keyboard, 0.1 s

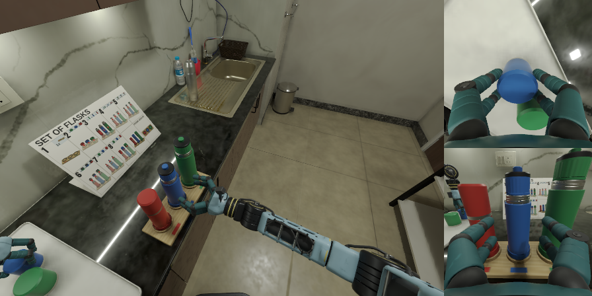R -107 548 307, -92 0 39, 39 0 92, 75, tips 19 -45 131, 19 45 131, -19 45 131, -19 -46 131. L -608 628 116, 0 100 0, 85 0 53, 46, tips 19 30 130, 19 -32 131, -19 -32 131, -19 30 131. Base. Camera 1544, 0 74 68, 100 0 0

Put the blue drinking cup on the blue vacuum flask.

L> r7 x16
